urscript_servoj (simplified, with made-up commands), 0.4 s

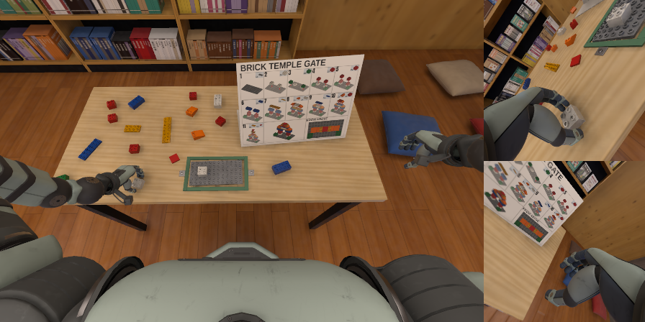R joints 141 103 57 124 79 18 -61, 389 -439 938, 0 1 -100, 98 -18 -1, 44, tips 13 11 104, 18 67 105, 3 68 105, -10 68 102. L joints 116 50 -13 113 -26 24 -67, 393 368 739, -1 0 -100, -99 14 1, 44, tips 13 -11 104, 19 -68 105, 6 -67 105, -8 -33 55. Torso joints 708. Base. Head 0 62. Camera 116 0 1424, 47 0 -88, 0 -100 0
right: servoj([2.4678, 1.8051, 1.0030, 2.1561, 1.3781, 0.3184, -1.0719])
right: rq_move(115)
right: set_thumb([0.013, 0.011, 0.104])
right: set_index([0.018, 0.067, 0.105])
right: set_middle([0.003, 0.068, 0.105])
right: set_ring([-0.010, 0.068, 0.102])
left: servoj([2.0235, 0.8675, -0.2221, 1.9808, -0.4607, 0.4248, -1.1733])
left: rq_move(115)
left: set_thumb([0.013, -0.011, 0.104])
left: set_index([0.019, -0.068, 0.105])
left: set_middle([0.006, -0.067, 0.105])
left: set_ring([-0.008, -0.033, 0.055])
set_torso([0.708])
set_base([0.000, 0.000, 0.0000])
set_head([-0.0014, 1.0822])

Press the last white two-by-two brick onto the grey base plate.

right: rq_move(114)
left: rq_move(181)
left: set_thumb([0.013, -0.023, 0.104])
left: set_index([0.019, -0.056, 0.105])
left: set_middle([0.005, -0.056, 0.105])
set_base([0.000, 0.000, 0.0001])
